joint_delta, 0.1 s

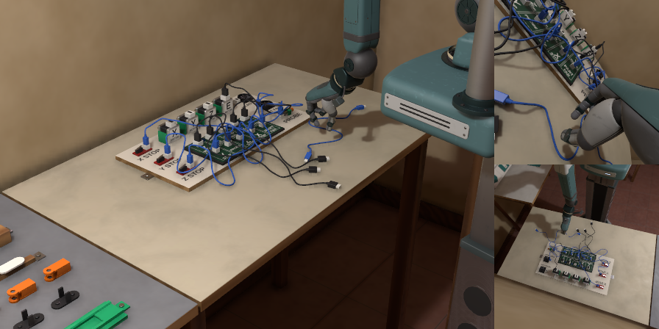R joints 6 58 126 -43 -19, 498 -42 53, 4 -20 -98, 99 16 1, 11, tips 15 28 125, 15 65 125, 6 44 74. Torso joints 836. Base. Camera -654 1175 867, 67 -56 -49, -64 -76 -1

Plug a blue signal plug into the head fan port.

R505493505502498500t500500500i500500500m500500500 B500500500
